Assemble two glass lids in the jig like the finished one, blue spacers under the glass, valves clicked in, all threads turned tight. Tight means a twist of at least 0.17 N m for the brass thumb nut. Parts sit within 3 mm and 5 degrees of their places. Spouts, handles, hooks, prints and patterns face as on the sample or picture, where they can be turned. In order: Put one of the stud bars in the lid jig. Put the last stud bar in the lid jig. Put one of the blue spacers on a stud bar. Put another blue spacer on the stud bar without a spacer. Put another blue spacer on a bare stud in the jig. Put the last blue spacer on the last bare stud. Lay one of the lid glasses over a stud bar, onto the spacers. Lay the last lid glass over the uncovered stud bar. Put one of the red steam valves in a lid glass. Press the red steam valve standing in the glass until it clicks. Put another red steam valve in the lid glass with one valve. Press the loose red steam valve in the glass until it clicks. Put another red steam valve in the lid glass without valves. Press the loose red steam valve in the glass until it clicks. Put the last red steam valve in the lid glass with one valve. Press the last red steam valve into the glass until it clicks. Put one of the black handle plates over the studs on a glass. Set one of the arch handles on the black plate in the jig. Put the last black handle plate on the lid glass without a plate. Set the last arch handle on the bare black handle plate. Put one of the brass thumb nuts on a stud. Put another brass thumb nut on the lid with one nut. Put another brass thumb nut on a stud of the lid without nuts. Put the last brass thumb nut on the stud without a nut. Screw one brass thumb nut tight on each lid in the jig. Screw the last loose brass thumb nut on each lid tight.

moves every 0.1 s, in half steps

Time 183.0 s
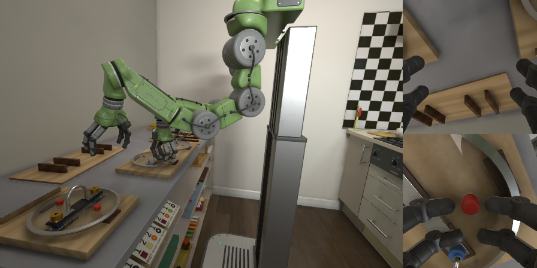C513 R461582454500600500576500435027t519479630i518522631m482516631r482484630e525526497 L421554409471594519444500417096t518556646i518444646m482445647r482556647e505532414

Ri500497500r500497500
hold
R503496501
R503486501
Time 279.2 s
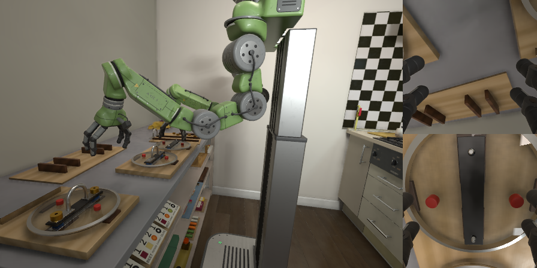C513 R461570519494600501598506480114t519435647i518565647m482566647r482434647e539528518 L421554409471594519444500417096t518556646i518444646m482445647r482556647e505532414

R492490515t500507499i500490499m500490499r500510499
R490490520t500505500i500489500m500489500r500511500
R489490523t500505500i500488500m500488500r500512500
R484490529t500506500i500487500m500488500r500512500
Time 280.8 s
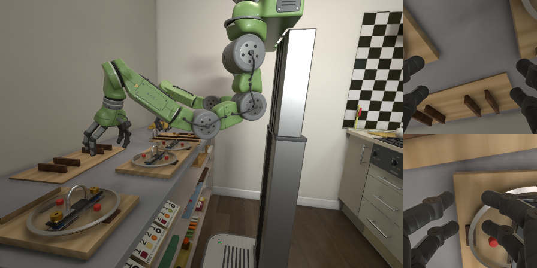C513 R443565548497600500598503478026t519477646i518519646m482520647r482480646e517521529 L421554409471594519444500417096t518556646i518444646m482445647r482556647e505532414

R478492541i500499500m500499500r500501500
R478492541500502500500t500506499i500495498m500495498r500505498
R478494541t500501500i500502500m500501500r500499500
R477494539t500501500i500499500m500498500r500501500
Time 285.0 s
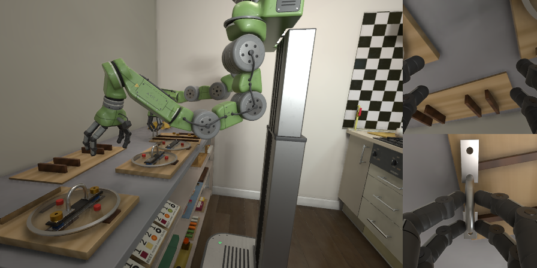C513 R420573584500600500597501476007t519489647i518512648m482512648r482489648e490509550 L422554409471594519444500417096t518556646i518444646m482445647r482556647e505532414

Rt500515492i500477487m500475486r500522487
Rt500516491i500476486m500474485r500524486
Ri500477487r500523487
Rt500515492i500477488m500476487
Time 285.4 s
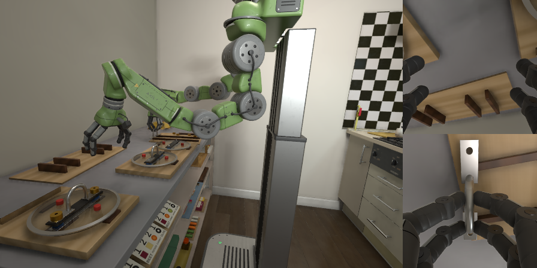C513 R420574584500600500597500476004t519490646i518510646m482509646r482489646e490509550 L421554409471594519444500417096t518556646i518444646m482445647r482556647e505532414

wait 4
R504496499
hold
hold
hold
R505480496
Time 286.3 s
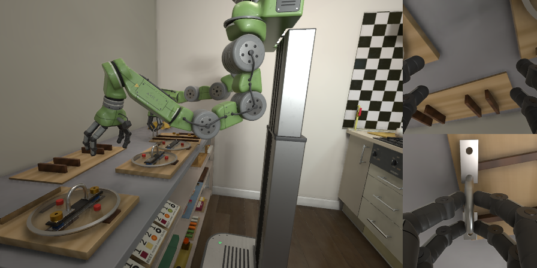C513 R420573584500600500597500476004t519490646i518510646m482509646r482489646e490509550 L421554409471594519444500417096t518556646i518444646m482445647r482556647e505532414

R509466489
R522462465500498500500e520516478
R539468440e533538466
R550474424
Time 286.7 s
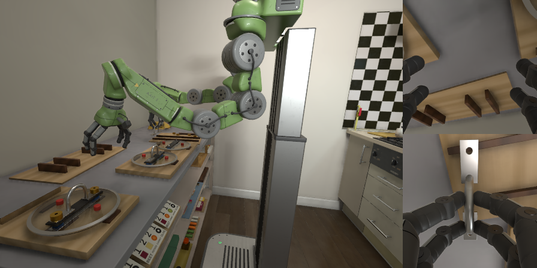C513 R425566576499600501597501477004t519490646i518510646m482509646r482489646e495513546 L421554409471594519444500417096t518556646i518444646m482445647r482556647e505532414

R557480413
R558482411497498499500
R558482411
R557484411499498498500
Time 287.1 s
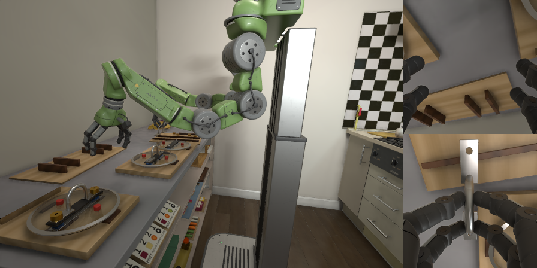C513 R437562557498600501598502478004t519490646i518510646m482509646r482489646e507519535 L421554409471594519444500417096t518556646i518444646m482445647r482556647e505532414

R558486411499498496500
R558486409
R558488409497498499500
R558492409
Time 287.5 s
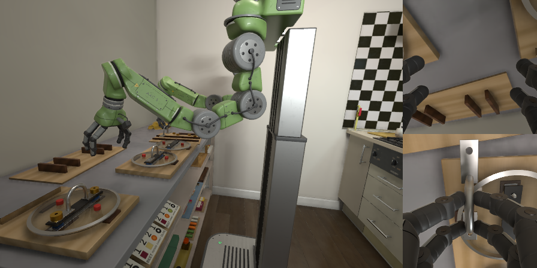C513 R449559538498600501598502479004t519490646i518510646m482509646r482489646e520520525 L421554409471594519444500417096t518556646i518444646m482445647r482556647e505532414

R558496411499498498500
R554498416
R549502426497498497500e539512478 Le498498501
R536512445e525524487 Le500496500
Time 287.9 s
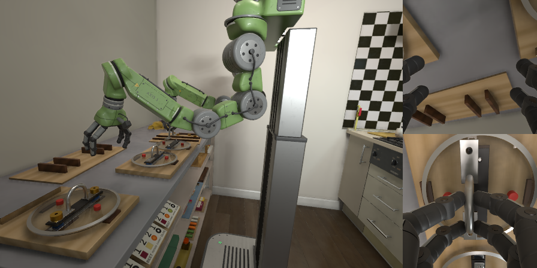C513 R459559521499600500598501481004t519490646i518510646m482509646r482489646e532521519 L422554409472594519444500417096t518556646i518444646m482445647r482556647e505532414

R523522467
R511516484499500498500
hold
hold
hold
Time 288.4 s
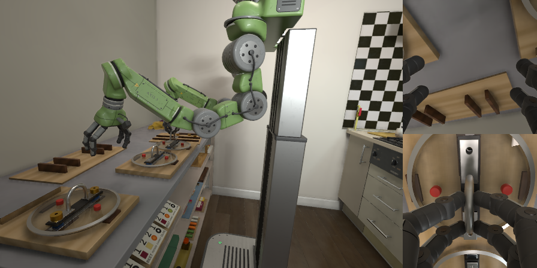C513 R461562518500600500598500481004t519490646i518510646m482509646r482489646e534525518 L421554409471594519444500417096t518556646i518444646m482445647r482556647e505531414

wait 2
R503500503
hold
R501500502
hold
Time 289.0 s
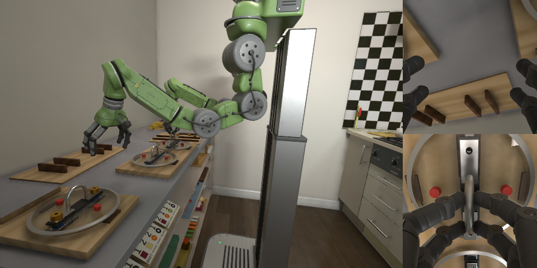C513 R461562519500600500598500481004t519490646i518510646m482509646r482489646e534525518 L421554409471594519444500417096t518556646i518444646m482445647r482556647e505531414

hold
hold
R504506501500498500500
R505512503501496502500
R505514503
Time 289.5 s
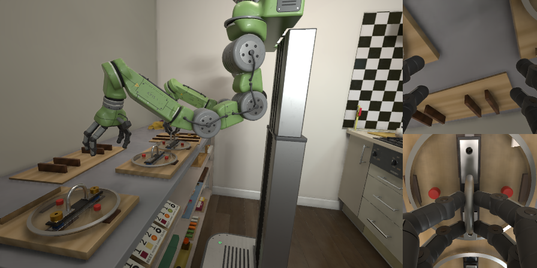C513 R461563519500600500598500482004t519490646i518510646m482509646r482489646e535526518 L421554409471594519444500417096t518556646i518444646m482445647r482556647e505531414

R503510501
R503508501
R502506499
R502508499
